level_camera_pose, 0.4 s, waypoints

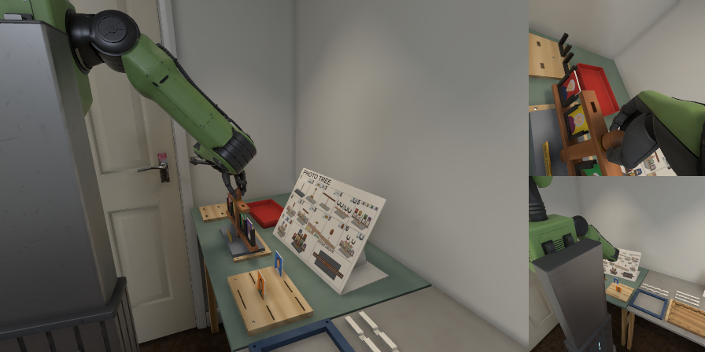R -112 355 1001, 22 96 -14, 55 0 84, 20, tips 14 29 124, 24 65 125, 6 64 125, -10 42 56. Base. Camera 558, -1 28 96, 100 3 0
R472589500522596486555500584020t500500500i500500500m500500500r500500500 B500500500

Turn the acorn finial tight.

R472588501504599490592500540005t503515496i499493498m500492497
